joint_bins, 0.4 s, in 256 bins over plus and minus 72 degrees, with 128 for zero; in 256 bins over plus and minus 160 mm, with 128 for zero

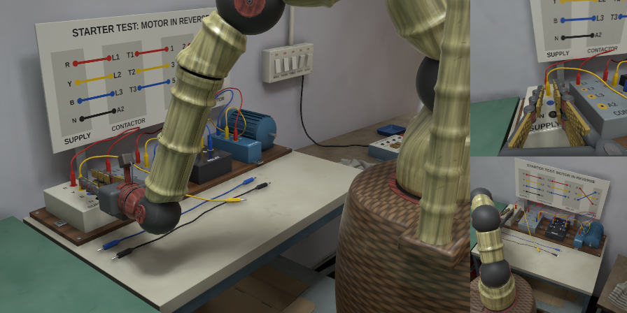R joints -38 31 64 66 -132 72 -11, 707 285 104, 99 -12 -9, -12 -99 -4, 20. Torso joints 303. Base. Camera -239 847 561, 63 -69 -35, -74 -67 -1

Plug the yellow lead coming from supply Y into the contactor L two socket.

118 108 130 139 166 121 157 38 128 128 128 128
